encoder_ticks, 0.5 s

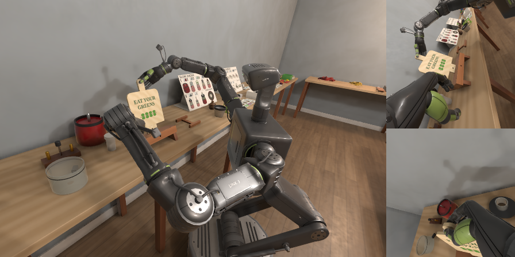R joints -34 128 53 88 116 -44 103, 589 -224 318, 40 84 -36, 75 -53 -41, 5, tips 14 35 124, 19 54 124, 5 56 124, -13 57 121, -27 53 108. L joints 93 43 -65 84 121 -75 -56, 512 114 173, 23 -25 -94, 13 96 -23, 50, tips 15 -14 124, 23 -79 126, 6 -79 125, -10 -40 66, -21 -39 60. Torso joints 224. Base. Camera 297 710 548, -1 -89 -45, -100 -4 8
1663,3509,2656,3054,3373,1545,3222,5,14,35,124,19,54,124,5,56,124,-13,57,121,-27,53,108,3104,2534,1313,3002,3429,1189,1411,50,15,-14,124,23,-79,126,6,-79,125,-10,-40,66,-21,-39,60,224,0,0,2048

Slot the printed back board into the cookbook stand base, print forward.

1664,3502,2645,3076,3361,1559,3236,0,22,65,110,19,40,118,4,49,121,-12,54,120,-27,53,108,3104,2534,1313,3001,3429,1189,1411,51,15,-14,124,23,-79,126,6,-79,125,-10,-40,65,-21,-39,60,224,0,0,2048
